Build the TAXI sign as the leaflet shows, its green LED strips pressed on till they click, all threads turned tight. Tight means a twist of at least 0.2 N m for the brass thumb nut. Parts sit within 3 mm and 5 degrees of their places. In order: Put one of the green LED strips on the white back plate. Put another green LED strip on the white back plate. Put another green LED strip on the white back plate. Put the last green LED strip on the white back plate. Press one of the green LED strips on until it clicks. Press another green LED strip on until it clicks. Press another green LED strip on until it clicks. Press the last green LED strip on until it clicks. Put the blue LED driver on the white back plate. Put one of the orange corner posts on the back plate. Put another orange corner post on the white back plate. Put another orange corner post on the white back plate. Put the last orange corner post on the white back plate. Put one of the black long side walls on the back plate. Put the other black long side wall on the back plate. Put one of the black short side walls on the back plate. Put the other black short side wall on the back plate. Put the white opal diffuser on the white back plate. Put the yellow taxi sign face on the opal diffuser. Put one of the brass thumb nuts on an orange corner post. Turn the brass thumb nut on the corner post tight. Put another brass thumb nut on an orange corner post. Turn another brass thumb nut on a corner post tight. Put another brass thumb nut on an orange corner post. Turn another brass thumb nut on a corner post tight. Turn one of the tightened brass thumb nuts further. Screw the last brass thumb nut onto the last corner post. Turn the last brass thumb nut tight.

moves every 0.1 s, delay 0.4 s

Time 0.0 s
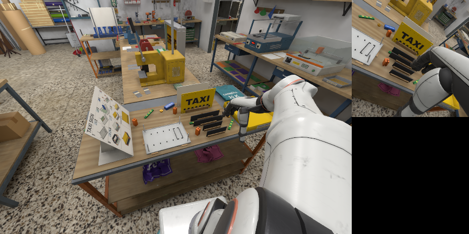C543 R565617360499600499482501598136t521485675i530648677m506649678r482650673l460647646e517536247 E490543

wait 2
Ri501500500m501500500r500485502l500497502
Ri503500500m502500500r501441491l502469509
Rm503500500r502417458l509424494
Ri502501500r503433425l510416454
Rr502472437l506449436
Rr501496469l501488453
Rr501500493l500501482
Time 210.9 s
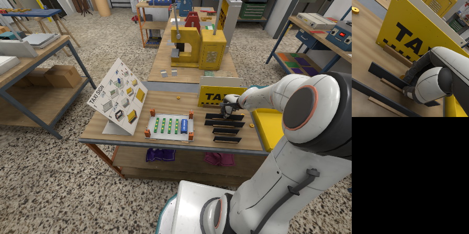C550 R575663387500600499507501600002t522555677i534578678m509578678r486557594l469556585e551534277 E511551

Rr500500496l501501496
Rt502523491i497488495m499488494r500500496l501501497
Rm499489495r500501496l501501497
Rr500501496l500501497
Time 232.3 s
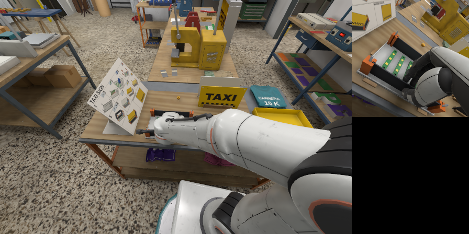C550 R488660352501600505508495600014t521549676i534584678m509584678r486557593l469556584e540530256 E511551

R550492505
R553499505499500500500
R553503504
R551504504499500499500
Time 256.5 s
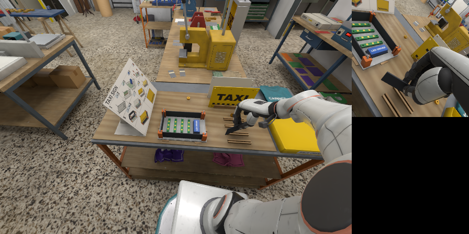C550 R576638351499600501459499591000t521556676i534575678m508576677r486560580l469560572e538530248 E511551

R476491511501482502500
R477491511501483502500
R478491511501483502500
R477491511501483501500
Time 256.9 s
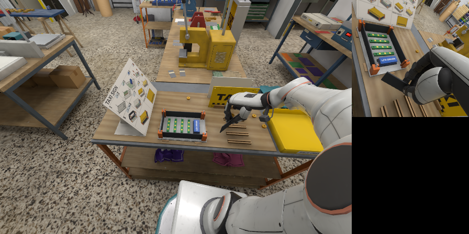C550 R566635356498600501437499577000t521556676i534575678m508576677r486560580l469560572e542530252 E511551

R477492511500483501500
R477491511500483501500
R478494510501483502500
R479499509501483502500
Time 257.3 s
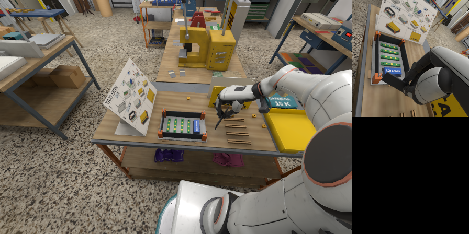C550 R556631361497600501418497557000t521556676i534575678m508575677r486560580l469560572e545530258 E511551

R481507509501484501500
R485515507500485501500
R490522505500488501500
R494527502500491501500
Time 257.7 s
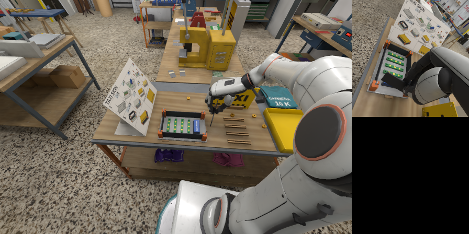C550 R546628365496600501406496534000t521556676i534575678m508576677r486560580l469560572e547531266 E511551

R497526500501494501500
R500522499501496501500t502522492i497488495m500491496r500501499
R501516499
R501507499500499500500
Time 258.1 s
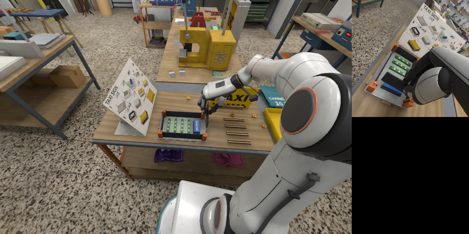C550 R540636368495600500401495513000t521556676i534575678m508576677r486560580l469560572e550533276 E511551

hold
hold
hold
hold
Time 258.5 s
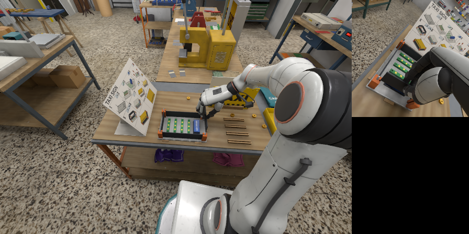C550 R539645368494600500400494508000t521556676i534575678m509576678r486561579l469560572e551535282 E511551

hold
hold
R500498498
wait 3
R500502498503502500500
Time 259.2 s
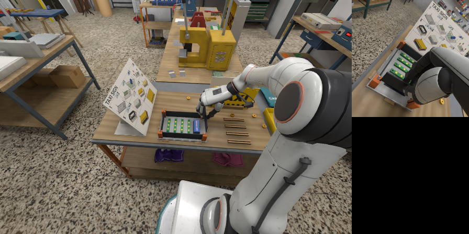C550 R539645368494600500400494507000t521556676i534575678m509576678r486561579l469560572e551535282 E511551

R500505498505504500500
R500506498
R500506498
R500503498501500500500
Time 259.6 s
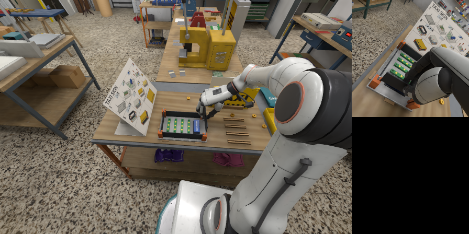C550 R539645368494600501400494508000t521556676i534575678m509576678r486561579l469560572e551535282 E511551

R500501497
R501501499498500500500
R501504502495500500500
hold
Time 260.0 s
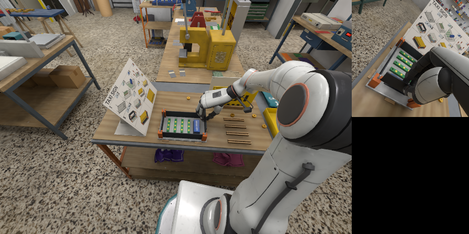C550 R539648368494600505401494511000t521556676i534575678m509576678r486561579l469560572e551535280 E511551

R500501500
R500498499500500500500
hold
R500501499
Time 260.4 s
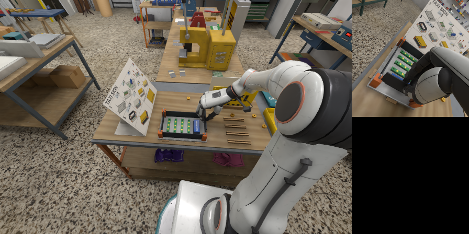C550 R539649368494600501401494511000t521556676i534575678m509576678r486561579l469560572e551535282 E511551

R500510498
R500520499
R501523500
R501520499
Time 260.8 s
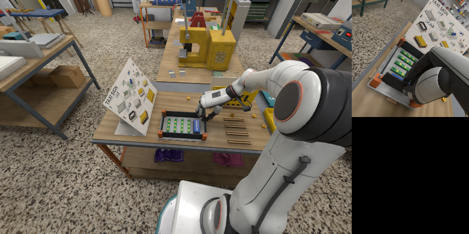C550 R539649368494600500401494511000t521556676i534575678m509576678r486561579l469560572e551536283 E511551

R501514499
R500509499
hold
R500500498
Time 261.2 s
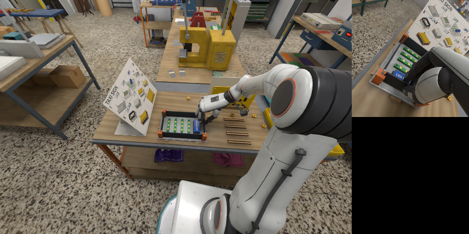C550 R539658368494600500401494511000t521556676i534575678m509576678r486561579l469560572e552537287 E511551

hold
hold
Rt502517494i498490496m499493496
Rt501506498i499497499m500498499
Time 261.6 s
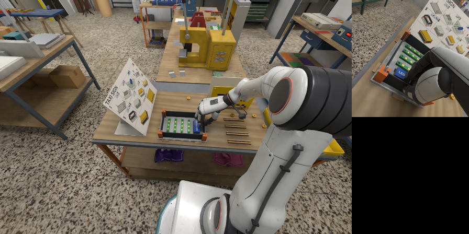C550 R539661368494600500401494511000t521556676i534575678m509576678r486561579l469560572e553538289 E511551

Rt500499500i500501500m500501500
Rt500499500i500501500m500501500
Rt500499500i500502500m500502500
Rt500498500i500502500m500502500
R500500499t500495500i500507500m500506500r500499502l500499502
hold
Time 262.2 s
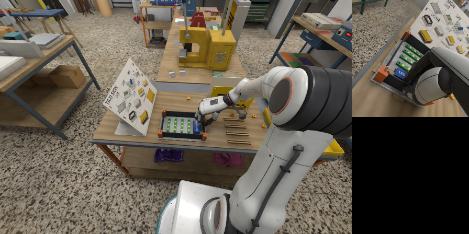C550 R539661368494600500401494511002t521554676i534576678m509577678r486561579l469560572e553538289 E511551

Rt500498500r500497509l501497507
Rr500498506l501498504
Rl501498507
Rr500500503l501499506
hold
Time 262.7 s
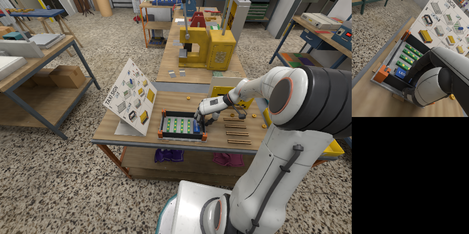C550 R539661368494600500401494511012t521549676i534582678m509583678r486560581l468559573e553538289 E511551

Rr500500503
Rr500500503l500500501
R500497500r500500503
R500485500500503501500r500500503
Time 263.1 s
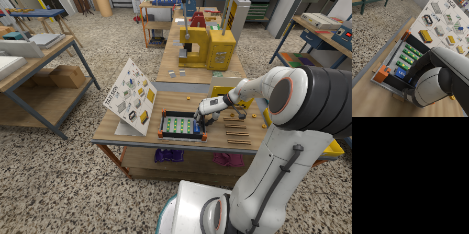C550 R539661368494600500401494511013t521549676i534584678m509584678r486558588l469556582e553538289 E511551

R501471499499507501500
R501458499498511501500
R502451500498513502500
R508449505498515502500
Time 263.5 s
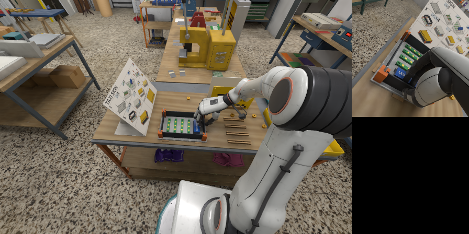C551 R539660368494600500401494511013t521549676i534584678m509584678r486558592l469555584e553538289 E511551

R517453512497517502500t500496500i500504500m500504500
R527465521496517502500
R535476528497517502500
R540484532497518503500
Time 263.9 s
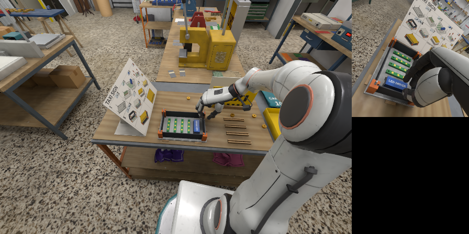C550 R540642369492600499404492528013t521549676i534584678m509584678r486558594l469555584e551534278 E511551

R541489533498518502500
R542490534498518502500
R542489534498518502500
R543489534498518501500
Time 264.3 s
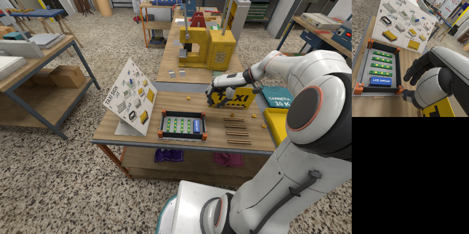C550 R552628379488599497416492553021t521545676i534587678m509588678r486558594l469555584e552534276 E511551

R542489533498517501500
R542489533499517501500
R543489533499518501500
R542489533499518501500
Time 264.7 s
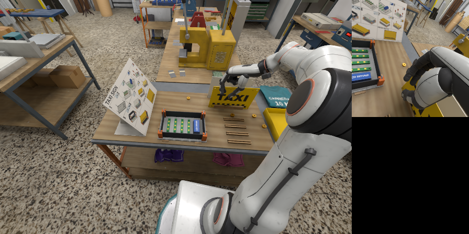C550 R570623394483598495433492574021t521545676i534588678m509588678r486558594l469555584e559538285 E511551

R542489533499518501500
R541490533498518501500
R541490533498518501500
R537493530499516500500
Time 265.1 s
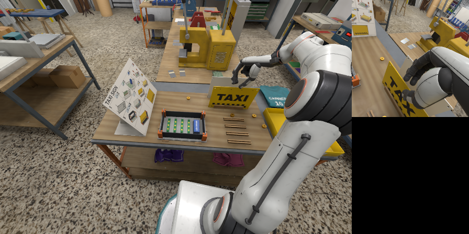C550 R588618409479598496455494589021t521545676i534588678m509588678r486558594l469555584e567544294 E511551

R533494526499514500500
R530500524499514500500
R527512522499514501500
R519521516500512501500
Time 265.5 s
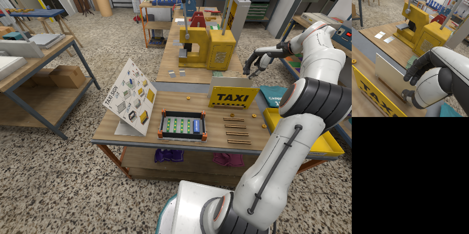C551 R605613424476597497480498598021t521545676i534588678m509588678r486558594l469555584e576556305 E511551

R511525509500509500500
R503519503500505499500
R500510500
hold
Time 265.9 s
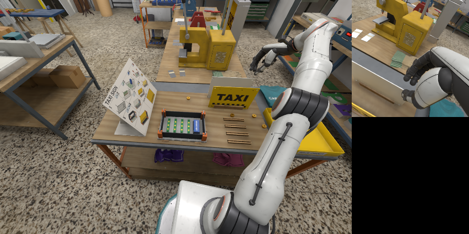C551 R617615434473596499501501600021t521545676i534588678m509588678r486558594l469555584e583570315 E511551

hold
hold
hold
hold
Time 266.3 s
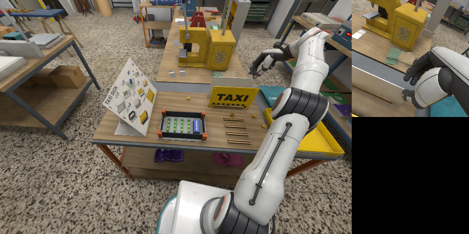C551 R619622435473596500507502600021t521545676i534588678m509588678r486558594l469555584e583570315 E511551

R498499499
hold
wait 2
R500510499
R500521499
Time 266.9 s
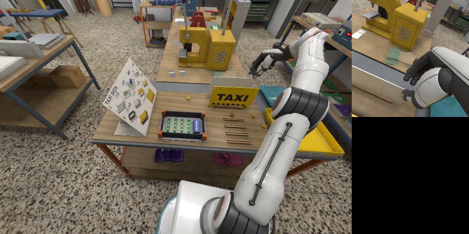C551 R619622435474596501507501600021t521545676i534588678m509588678r486558594l469555584e583570315 E511551

R499526499
R499524499501500500500
R499524499
R500524499
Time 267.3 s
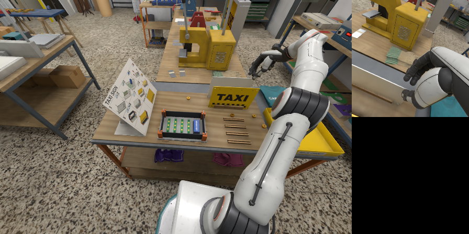C551 R619625435474597500507502600021t521545676i534588678m509588678r486558594l469555584e583570315 E511551

R500523499
R500518499
R499509499
hold
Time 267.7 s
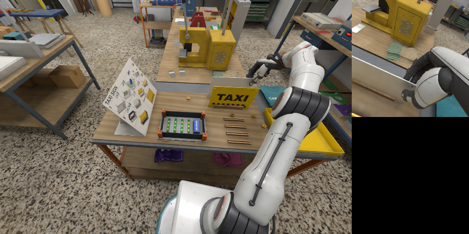C551 R619637435473596501507501600021t521545676i534588678m509588678r486558594l469555584e583569314 E511551

R499498499
hold
Rt500502500i500498500m500497500
Rt500504500i500496500m500495500
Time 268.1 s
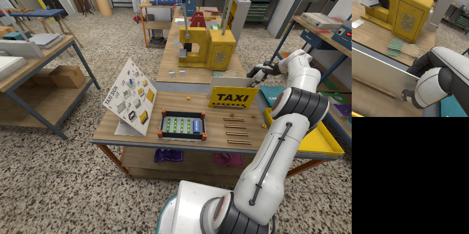C551 R619644435473596501507501600021t521545676i534588678m509588678r486558594l469555584e583570315 E511551

Ri500496500m500495500
Rt500503500i500495500m500495500
Rt500503500i500495500m500495500
Ri500495500m500495500
Rt500503501i500495500m500495500
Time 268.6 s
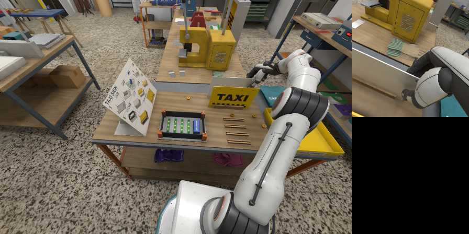C551 R619643435474596501507501600017t521547676i534586678m509585678r486558594l469555584e583570314 E511551

Rt500503501i500495500m500495500
Rt500504500i500495500m500496500
Rm500499500
Rt501506498i499498499m500498498r500500499
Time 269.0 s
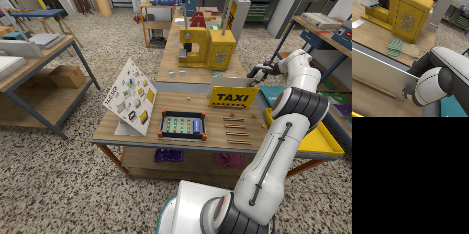C551 R619643435474596501507501600007t521551676i534579678m509579678r486558594l469555584e583570315 E511551

Rt501510497i498497498m499495497r500500496l501501497
Rt501514496i498495498m499494497l501501496
Rt501512496i499495498r500500496
Rt501512496i499494498m500493497r500500496l501501497
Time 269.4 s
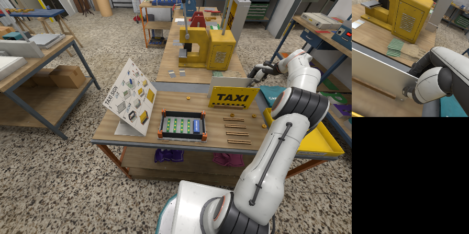C551 R619643435474596501507501600000t521553677i534575679m509575679r486558594l469555584e583570315 E511551

Rr499500496l501501497
Rr499501496l501501497
R498497499r500501496l500501497
R492488499
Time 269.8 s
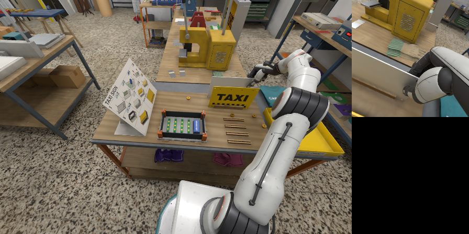C551 R619643435474596501507501600000t521555677i533575678m509575678r486558590l470556581e583570314 E511551

R485476500r500501496l500501497
R478468501
R475466501r499501497l500501497
R472465501
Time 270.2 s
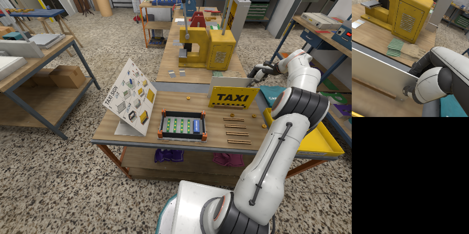C551 R619643435474596501507501600000t521555677i534574678m509574678r486558585l470558576e583570314 E511551

R471466501r499502499
R468468501
R466471501
R465475501
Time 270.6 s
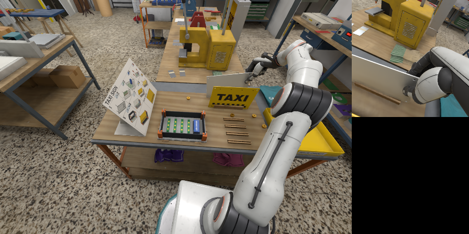C551 R611631436474596501507501600000t521555677i534574678m509574678r486559581l469559573e578563312 E511551

R463476502
R461479502
R460482502
R460484502
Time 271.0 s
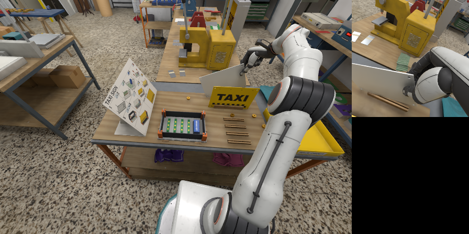C551 R597618437474597501507501600000t521555677i534575678m509574677r485561580l469560572e571557309 E511551

R463485501
R472483501
R483482500
R494487499
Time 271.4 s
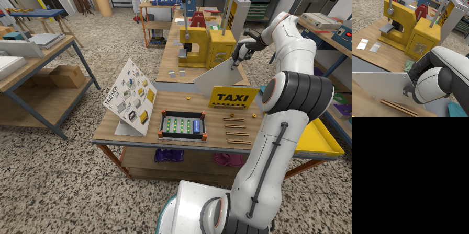C551 R580609438474597501507501600000t521554677i534575678m509573677r485561580l469560572e563552307 E511551

Rt502513496m499495498r500501499
R501498499
hold
R498497498500500501500t502516495i498493497m499494497l500500501
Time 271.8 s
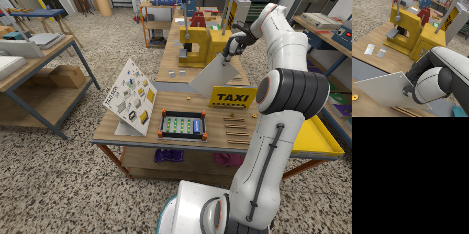C551 R568602439475597501507501600000t521554677i534575678m509573677r485561580l469560572e558549305 E511551

R488491498499501502500t503523491i497489495m499490495r500500501
R476483499497501502500t503525491
R465476498495502503500i497488495r500500499l501500500
R458474498494503504500r500500499
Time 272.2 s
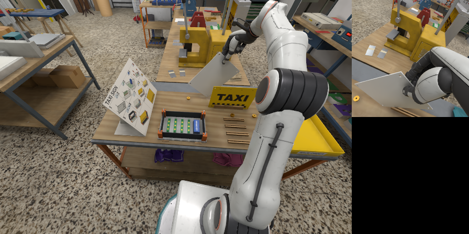C551 R568601439474597501507501600000t521554677i534575678m509574677r486561579l469560572e558549306 E511551

R455471497493503504500
R457473495492503504500
R468482489490504506500
R481492483487505509500
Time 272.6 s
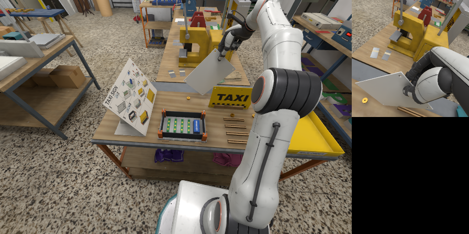C551 R558595439471596497509506599000t521555676i533574678m509573677r486561580l468560573e555550307 E511551

R495501478485506510500
R506509475484507510500
R511513474484506510500
R512514473484506510500
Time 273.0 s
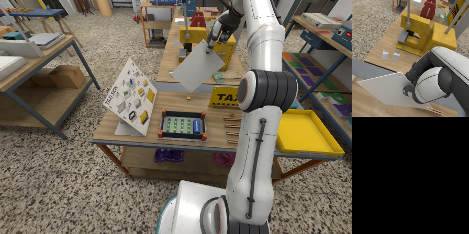C551 R540584436465593488515518597000t521555676i533575678m509573677r486561580l469560572e551554313 E511551

R513514473483506510500
R513514473484506510500
R513515474484506509500
R512515472484506509500
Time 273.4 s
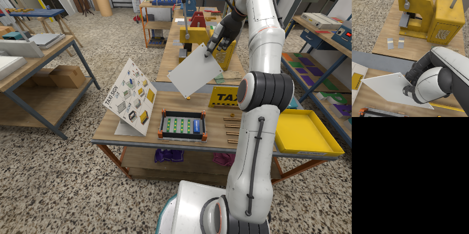C551 R539586426451583473521541589000t521555677i533575678m509573677r486561580l469560572e553557315 E511551

R510518472484506510500
R509519473484506510500
R507521473484506509500
R504522474484506509500
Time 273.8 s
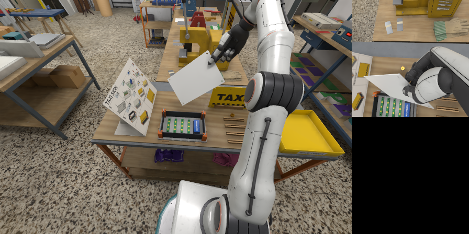C551 R543592415437567462522563575000t521555677i533575678m509573677r486561580l469560572e557556314 E511551

R500525474484506510500
R498528474484506510500t502526490m499491496
R495529474485505509500
R493531474485506509500
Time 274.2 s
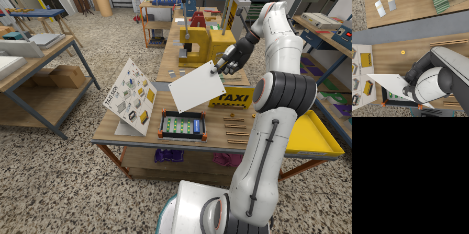C551 R546599403424548456519581556000t521555677i533575678m509573677r486561580l469560572e561554311 E511551

R492532475485506509500
R492534475484506510500
R492534475485506510500
R492532477486506509500
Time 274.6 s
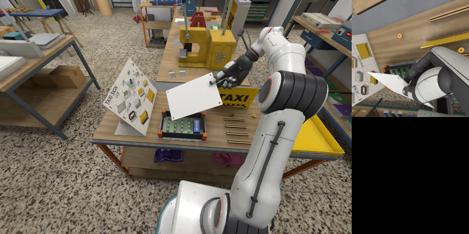C551 R544610392414526456511594533000t521555677i533575678m508573677r486561580l469560572e563553308 E511551

R494528482489504506500
R496524488492503504500
R498520493495502503500
R499519495496501503500t502526490m500492497
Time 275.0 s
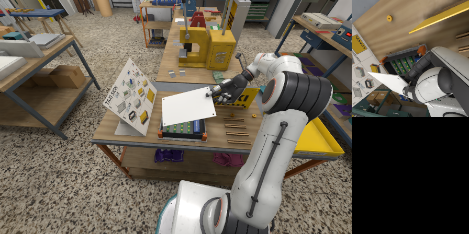C551 R540623382408504461500599511000t521555677i533575678m508573677r486561580l469560572e565553308 E511551

R500517496497501502500
R500515497497501502500
R500508498
hold
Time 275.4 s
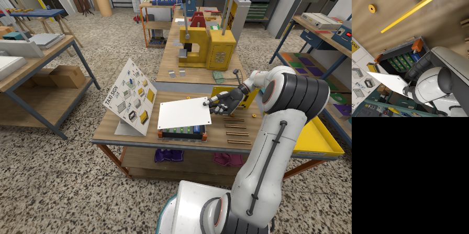C551 R538633377406493467493600498000t521555677i533574678m508573677r486561580l469560572e567556310 E511551

hold
hold
hold
hold
